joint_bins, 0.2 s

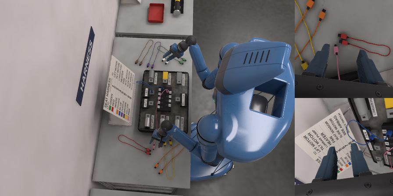R joints 37 7 129 45 -107 -106, 481 -332 351, 63 38 -68, -76 8 -65, 28. L joints -13 -16 130 -24 -105 -85, 361 242 192, 21 36 -91, 98 -4 21, 54. Torso joints 845. Base. Camera 182 655 1986, 18 -36 -91, -94 -35 -4

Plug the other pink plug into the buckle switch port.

128 128 128 128 128 128 77 147 134 123 137 128 145 146 128 128 128 128
